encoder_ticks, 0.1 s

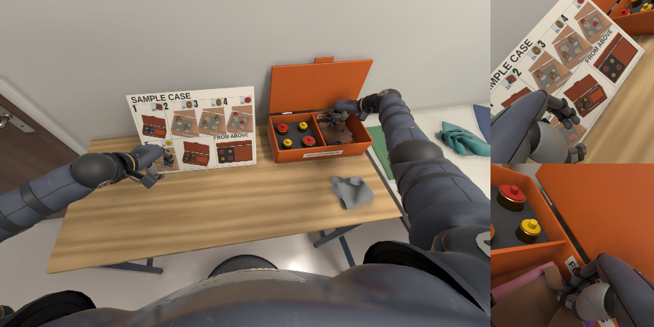R joints 51 35 -16 25 76 -61 -73, 655 -469 912, 7 5 -100, 83 54 9, 0, tips 27 42 124, 24 57 126, 7 47 122, -10 43 56, -22 42 51. L joints 36 65 -59 128 36 -54 41, 455 201 1003, 8 -3 -100, -90 42 -8, 28, tips 15 -25 124, 23 -68 126, 6 -69 125, -10 -40 66, -22 -39 59. Torso joints 829. Base. Head -8 58. Camera 119 -10 1526, 52 -7 -85, -14 -99 0
2628,2446,1863,2338,2911,1352,1219,0,27,42,124,24,57,126,7,47,122,-10,43,56,-22,42,51,2459,2787,1382,3502,2458,1439,2517,28,15,-25,124,23,-68,126,6,-69,125,-10,-40,66,-22,-39,59,829,0,0,2048,1958,2708

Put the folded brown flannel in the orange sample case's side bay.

2628,2446,1862,2338,2910,1353,1220,0,20,71,110,20,38,118,5,39,118,-10,43,57,-22,42,51,2459,2786,1382,3501,2459,1439,2517,28,15,-25,124,23,-68,125,6,-68,125,-10,-41,66,-21,-39,59,829,0,0,2048,1958,2708
